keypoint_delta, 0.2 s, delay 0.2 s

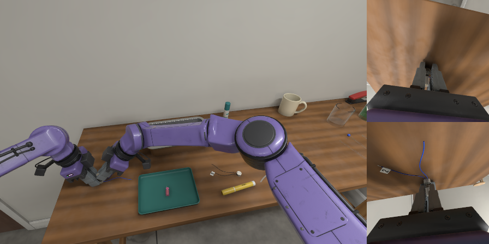R -273 518 361, -68 72 -13, 19 0 -98, 11. L -304 540 355, 25 97 5, -18 -1 98, 16. Base. Head -11 39. Camera 557, 0 63 78, 100 0 0

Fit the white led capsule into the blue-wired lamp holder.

R500506500501500496499500505 L500500500501500496499500505 B500500500
